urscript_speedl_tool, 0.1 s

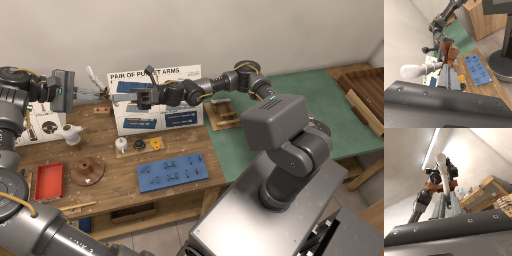R -205 590 552, -81 -35 -47, -58 57 58, 14. L -247 564 536, 81 47 35, -7 67 -74, 2. Base. Camera 1047, 4 80 60, 100 -5 0

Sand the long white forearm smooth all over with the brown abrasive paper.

speedl(in_tool([0.000, 0.000, 0.000, 0.00, 0.00, 0.00]), a=5) # right
rq_move(255) # right
speedl(in_tool([0.000, 0.045, -0.034, -0.05, 0.00, 0.00]), a=5) # left
rq_move(255) # left
set_base([0.000, 0.000, 0.00])
